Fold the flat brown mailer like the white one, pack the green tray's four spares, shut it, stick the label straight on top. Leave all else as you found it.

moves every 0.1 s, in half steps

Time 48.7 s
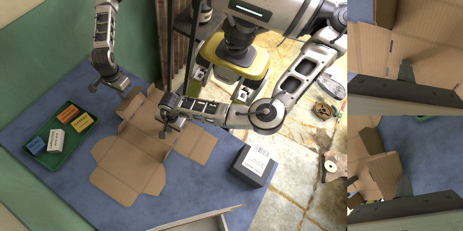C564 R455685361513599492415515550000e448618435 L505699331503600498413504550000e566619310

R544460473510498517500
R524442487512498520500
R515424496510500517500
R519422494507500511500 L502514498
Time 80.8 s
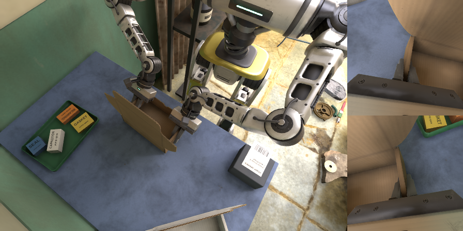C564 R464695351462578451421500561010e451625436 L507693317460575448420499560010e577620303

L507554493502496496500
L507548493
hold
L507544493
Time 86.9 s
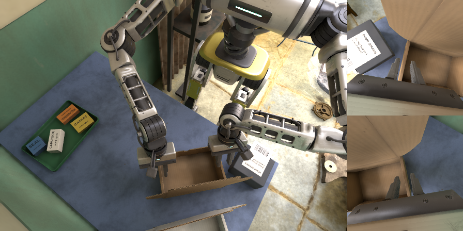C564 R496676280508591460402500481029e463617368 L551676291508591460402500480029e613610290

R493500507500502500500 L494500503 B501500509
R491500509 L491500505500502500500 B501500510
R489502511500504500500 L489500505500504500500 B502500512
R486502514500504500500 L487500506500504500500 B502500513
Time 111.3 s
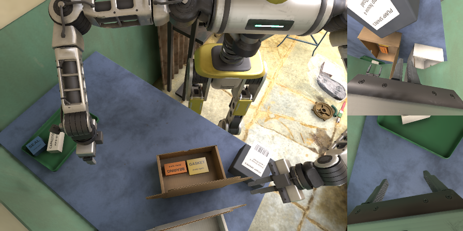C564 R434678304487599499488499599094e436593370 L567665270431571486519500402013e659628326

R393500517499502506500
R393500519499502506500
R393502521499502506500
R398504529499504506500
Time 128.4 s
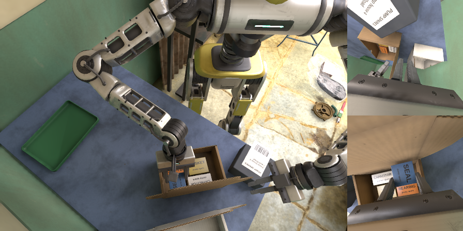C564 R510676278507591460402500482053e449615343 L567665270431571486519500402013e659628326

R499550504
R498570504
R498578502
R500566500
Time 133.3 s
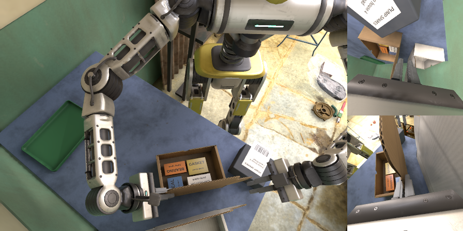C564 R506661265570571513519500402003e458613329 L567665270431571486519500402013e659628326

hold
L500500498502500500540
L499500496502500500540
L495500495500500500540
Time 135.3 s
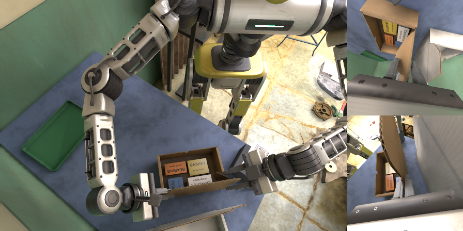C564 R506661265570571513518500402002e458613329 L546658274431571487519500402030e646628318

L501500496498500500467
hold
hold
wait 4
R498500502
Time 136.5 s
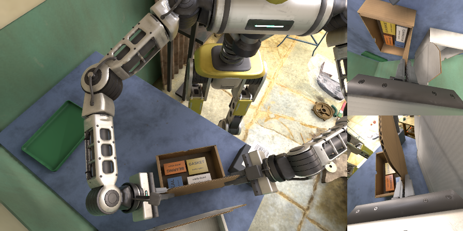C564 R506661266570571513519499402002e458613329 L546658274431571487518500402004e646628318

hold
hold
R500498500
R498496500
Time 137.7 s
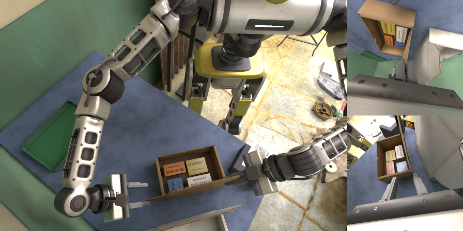C564 R487665266570570513519499402040e459613328 L546658274431571486519500402004e646628318

R492500531
R497500536
R503498541
R511496540
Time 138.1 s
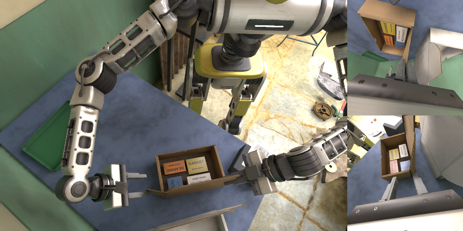C564 R486665273570571513519499402040e452613336 L546658274430571488517500401004e646628318

R520494537502500500500e474488533
R528490532
R533486524
R534486518
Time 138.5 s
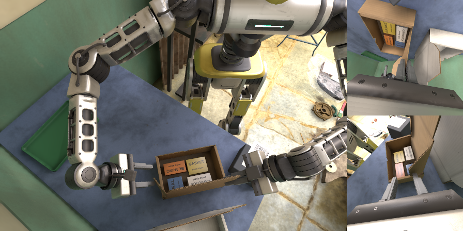C564 R491664279569571513519500402040e448611343 L546658274430571487518500402004e646628318

R533486510
R523492509 L496500501494498499500
R504502513 L491502509486498498500
R492512519 L488504519476498495500
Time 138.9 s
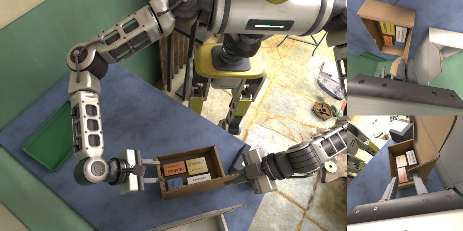C564 R496662282569571513519500402040e447610345 L546658275431571483519495402004e646628319

R487516523 L485506526469500494500e500522516
R487520523 L484508528465500494500e495538526
R487522523 L482512528465500494500e488550533
R487524523 L482514528465500494500e483556540
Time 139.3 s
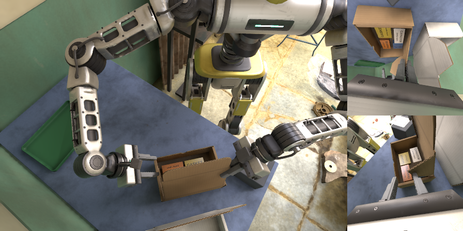C564 R493666286569571513519500402040e445610349 L543659280435568465518470406004e646635323

R487526521 L482516528463502493500e480558546
R488528517 L482518528462502495500e479558552
R488528515 L483520526464502495500e479556558
R488528513 L481520524466502496500e478554562
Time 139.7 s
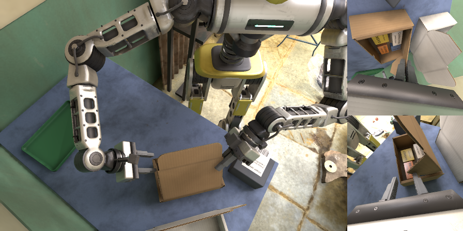C564 R490671290570571514519500402040e444611351 L541662286439560447515444419004e642647333

R491528511 L481520522468502498500e478550564
R481510506500500502460 L483520520470502498500e482544566
R464476497499500504500 L488520519472502498500e485538569
R466440496497500510500 L492520517474502499500e487534569
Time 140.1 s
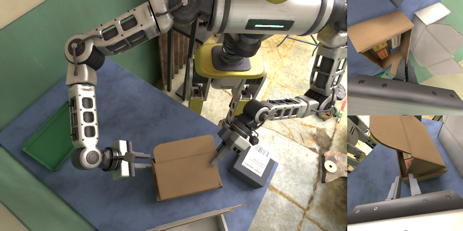C564 R487674292569571514519500402022e443610352 L538666289441550436512428432004e637656347

R490416503496500516500 L496520516476500499500e488530567
R517408510497500520500 L497514512484500500500e491520551
R536412515497500522500 L497508508e495508526
R556438519495500522500 Le499502508
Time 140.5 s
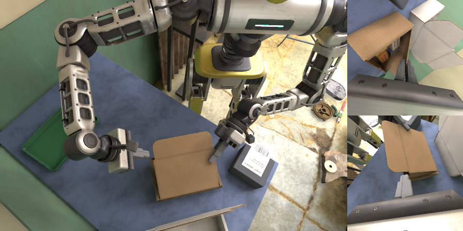C564 R486656293560579512519500402000e440601357 L537669292443541429510418444004e635660356

R578472524496500518500
R591498528498500516500
R597508528498500514500
R592510526498500514500
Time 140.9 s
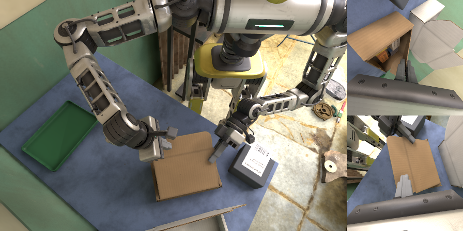C564 R503651298548587509519500402000e440602354 L537669292443541429510418444004e635660356

R580508522498500512500
R554506517499500508500
R525504507
hold
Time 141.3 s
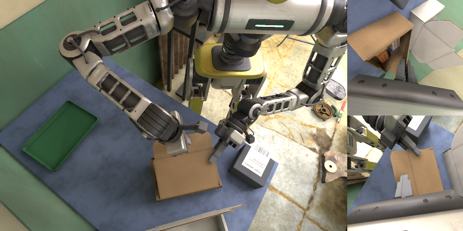C564 R518653302541591508519500402000e444605348 L537669292443541429510418444004e635660357

hold
hold
R498500500 B500500501
R496500499 L496502499502502502500 B499500503
R494500499500502500500 L494502497 B498500506
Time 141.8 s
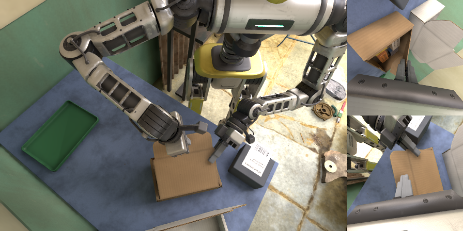C564 R518653302541591508519500402000e444605348 L537669292442541429510418444004e635660357

R494500497 L493504495 B497500510
R493500495500502500500 L493504495500502502500 B496500513
R489500495500504500500 L491504493500504502500 B495500516
R486500496500506500500 L487504492 B494500518
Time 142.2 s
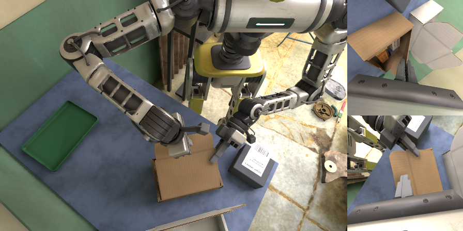C564 R519652301541591509521500402000e445604346 L539669292443540429511418444004e635660359

R484500498500506500500 L483504492502504500500 B493500520
R480500497500506500500 L479504491502506500500 B493500521
R478500497500506500500 L477504491502508500500 B493500522
R476500497500508500500 L475504493500508500500 B493500522
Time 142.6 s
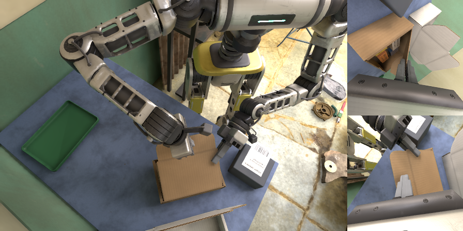C564 R521652301541591509522500402000e446603345 L540668291444540428512418444004e635659363

R474500499500510500500 L475504493500508500500 B493500522
R474500501500508500500 L472504495500508500500 B493500521
R474500501500508500500 L472504495502508500500e489492476 B493500520
R476500501500508500500 L472504495502508500500e491492477 B494500518
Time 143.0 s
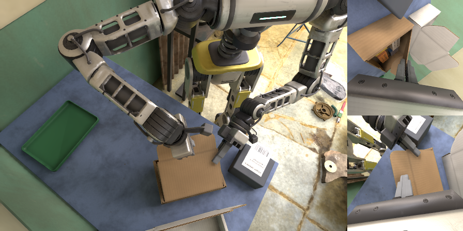C564 R521653301541591510522500403000e446600345 L541669291444540428512418445004e634658366

R475500503500508500500 L474504497502506502500e490494483 B495499516
R478500501500506500500 L476504499502506502500 B496499513
R480500501500506500500 L476502501502506502500 B497500510
R483502504500506500500 L477502503501506504500 B498500507
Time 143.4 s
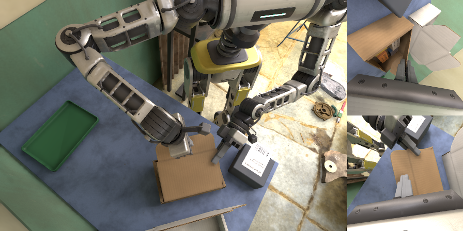C564 R520652301541591509522500402000e445597346 L540669291445541428511418444004e632656366

R487502506500504500500 L483502504
R489500505500504500500 L485502504501504504500
R492500503 L486502502501504504500
R494500503 L490502501
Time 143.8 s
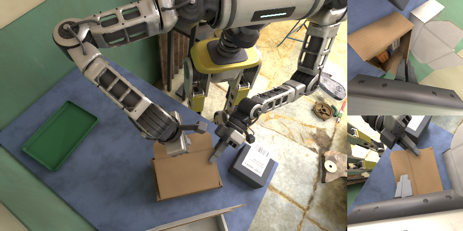C564 R518653302542591508519500402000e444595348 L538669292443541429510418444004e631656366

L494502501
hold
hold
L500500500500500500500
Le505496493
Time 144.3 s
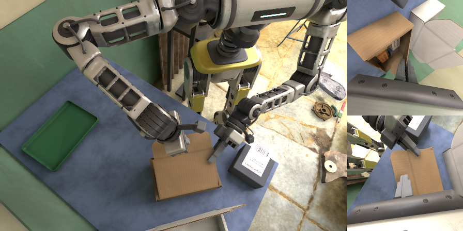C564 R517653303541591508519500402000e444595349 L537669292443542429509418444004e631656366

Le512488481
R500500500 Le515484476
R499510506500498500500 L500502500496500499500
R497528512500494500500 L499506504492500499500
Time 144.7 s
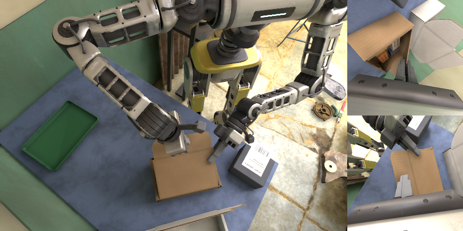C564 R517653303541591508519500402000e444595349 L537669292443541429509417445004e633654362

R493542523500492500500 L499506504492500499500
R492550535
R492552529
R497554512
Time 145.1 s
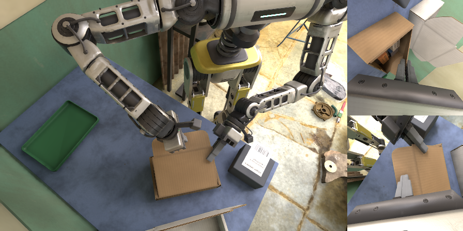C564 R516662308542590508523498403000e443594351 L536670293442539428507415448004e633655364

R501552490 L503498494502496502500
R505546474 L503498494500496502500e490508515
R504536468 L500498498498496502500e487512521
R504524468 L498500504496500501500e492510515
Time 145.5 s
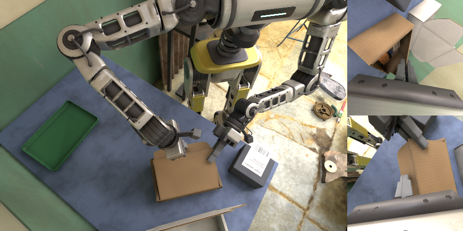C564 R517670304542590509523500403000e445600347 L537671292444538426507413451004e631656367

R503518476 L495504507490502501500e496510518
R502516486 L495510509484502498500
R501518496 L494514513478504497500
R499520504 L494518515474506497500
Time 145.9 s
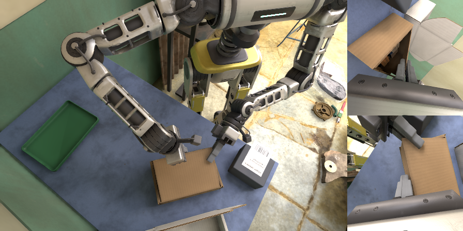C564 R518673302541591510523501403000e446602345 L537672293446531421506408460004e629659372

R497532508 L494530515470506494500
R497540510 L494540515470506494500e479520558
R497524512 L494544519478506495500e484516546
R501502496500500500500 L501502496500500500500
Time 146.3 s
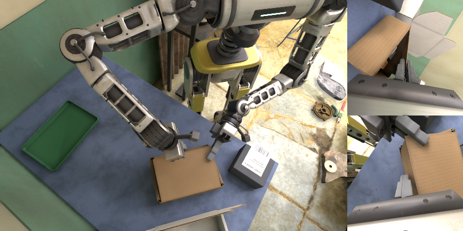C564 R517676305541591510523500403000e445601347 L537671294447518417503403477006e626661379

L501502496500500500500
hold
hold
hold
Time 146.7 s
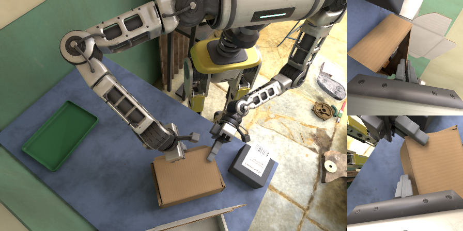C564 R517675305541590511523501403000e446602346 L537671293448519416502403477005e626662379

R501498496 L496498503
hold
R500494498 L496496503506504503500
R500486500 L496494501519506506500e512490481
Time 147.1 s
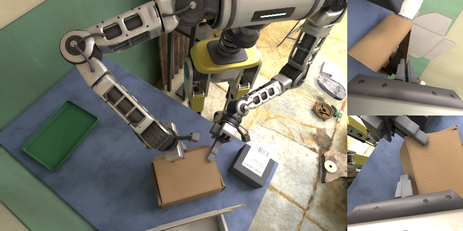C564 R517675305541590511523501403000e446601346 L537671293448521417502403475004e626661378

R500480502 L496492501527506509500
R500478502 L496492501529506512500e509490475
R500480502498502500500 L496492501527506511500e509492477
R500482502 L496490501523506509500
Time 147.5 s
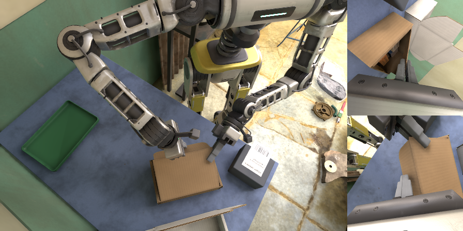C564 R517671305542590510523500403000e445599348 L537671293444535425506411454004e629659372

R500486500 L496490501515504508500
hold
hold
hold
hold
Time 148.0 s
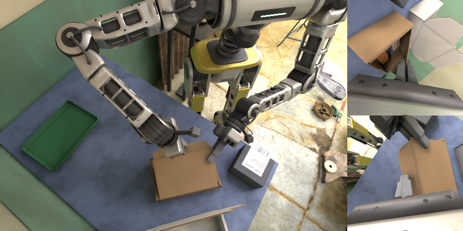C564 R517669306542590509522500403000e444598348 L537669293443539428507415448004e629657369

R500500500e500508500 Le502510498
Re498514502 Le503518494
Re498520504 L498496502e503524490
Re498524504 L498496502e503526488
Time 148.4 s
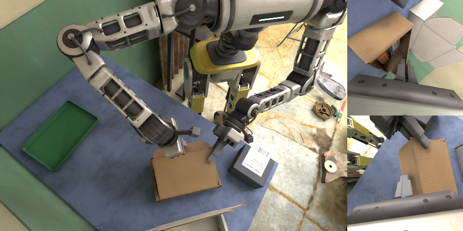C564 R517669306542590510523500403000e444601349 L537670293443539428507415448004e630661368

Re498526504 Le504528486
Re498524504 L498498502e502528488
R500500498e498520502 Le501524490
R500502498e500516502
